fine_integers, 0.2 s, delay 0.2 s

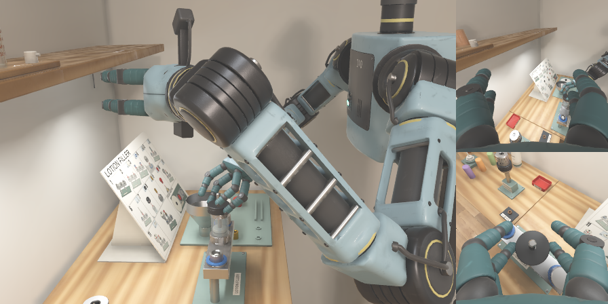R 426 -19 221, 57 49 -66, 65 -76 1, 53, tips 19 -35 131, 19 35 131, -19 33 132, -19 -32 132. L 461 310 533, 48 -87 -10, -88 -48 -9, 112, tips 19 66 131, 19 -66 131, -19 -66 131, -19 66 131. Base. Camera 323 864 619, 8 -95 -30, -100 -7 -3
42604,-1938,22077,-24614,-9216,-11217,5316,1893,-3460,13131,1857,3476,13128,-1857,3343,13220,-1857,-3202,13223,46105,30969,53251,16412,-10701,15618,11170,1856,6612,13103,1857,-6615,13100,-1857,-6615,13100,-1857,6616,13100,0,0,0

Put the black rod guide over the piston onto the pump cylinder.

42535,-2015,21251,-24623,-9214,-11212,5219,1895,-3442,13129,1857,3372,13120,-1857,2966,13210,-1857,-2871,13222,46098,30971,53255,16408,-10711,15628,11170,1856,6612,13103,1857,-6616,13100,-1857,-6616,13100,-1857,6616,13100,-12,4,-1
